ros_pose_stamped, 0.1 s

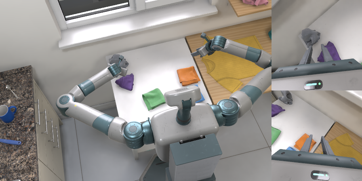R 612 -274 969, 50 29 -82, 50 -87 0, 40. L 675 227 890, 58 -14 -80, -48 -86 -19, 40. Base. Camera -530 254 2536, 52 -5 -85, -22 -97 -8
right_pose: {position: {x: 0.6119, y: -0.2738, z: 0.9693}, orientation: {x: -0.922, y: -0.244, z: -0.291, w: 0.079}}
right_gripper: {position: 0.0396}
left_pose: {position: {x: 0.6755, y: 0.2274, z: 0.8904}, orientation: {x: -0.911, y: 0.267, z: -0.315, w: 0.013}}
left_gripper: {position: 0.0398}
base: {forward: 0.0000, left: 0.0000, turn_left: 0.000}

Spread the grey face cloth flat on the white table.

right_pose: {position: {x: 0.6117, y: -0.2736, z: 0.9698}, orientation: {x: -0.922, y: -0.244, z: -0.291, w: 0.079}}
left_pose: {position: {x: 0.6978, y: 0.2321, z: 0.8836}, orientation: {x: -0.939, y: 0.167, z: -0.301, w: 0.006}}
